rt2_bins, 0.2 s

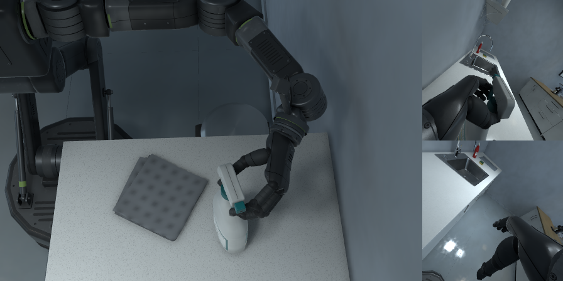R 370 9 354, 0 0 -100, 100 0 0, 96, tips 15 -12 123, 21 106 124, 4 106 125, -13 107 122, -28 104 102. L 453 560 214, 32 -87 -37, -95 -31 -9, 43, tips 15 -21 124, 21 -83 125, 4 -76 124, -13 -76 122, -27 -78 109. Camera 785 542 1031, -47 -1 -88, 2 100 -3

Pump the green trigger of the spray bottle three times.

0 128 128 128 128 128 128 0 128 128 128 128 128 128 128 128 128 128 128 128 128 128 128 128 128 128 128 128 128 172 127 138 131 128 122 129 128 124 128 128 128 128 128 128 128
